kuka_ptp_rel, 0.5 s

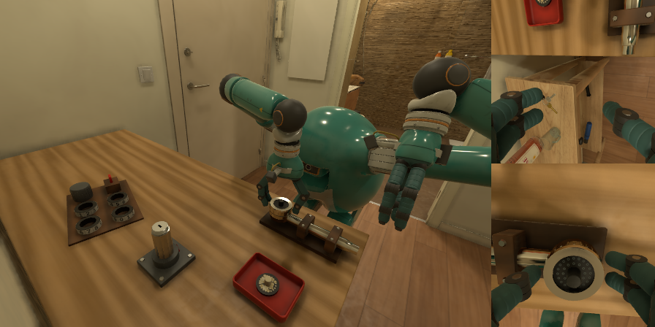R joints 155 30 -93 80 124 -84 152, 458 107 65, 0 2 -100, 30 -95 -2, 64, tips 0 -41 146, 12 40 147, -12 40 147. L joints 143 104 -66 121 -78 106 -126, 451 344 176, 42 12 -90, -90 -6 -43, 59, tips 0 38 146, 12 -38 146, -12 -38 147. Torso joints 281. Base. Camera 851 390 430, -60 -65 -46, -74 67 2

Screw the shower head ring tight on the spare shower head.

R: PTP_REL {A1 -3.81, A2 0.21, A3 5.97, A4 0.31, A5 -4.89, A6 -3.64, A7 -37.82}
R: GRIP(64.2)
L: PTP_REL {A1 0.08, A2 0.00, A3 0.06, A4 -0.04, A5 0.04, A6 0.10, A7 -0.01}
L: GRIP(59.5)
